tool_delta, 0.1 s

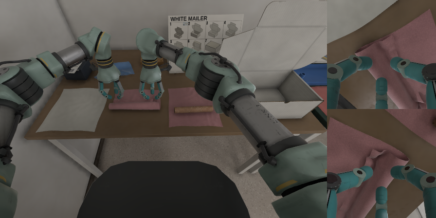R -52 475 479, 0 99 -11, 0 -11 -99, 30, tips 0 -23 146, 20 12 147, -20 11 147. L -227 473 480, 0 99 -10, -1 10 99, 30, tips 0 23 146, 20 -12 147, -20 -11 147. Base. Head 0 50. Camera 538, 0 77 64, 100 0 0

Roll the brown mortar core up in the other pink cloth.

R501500499500500500501t500499501i500500500m500500500 L500499500t500500500i500500500m500500500 B500500500
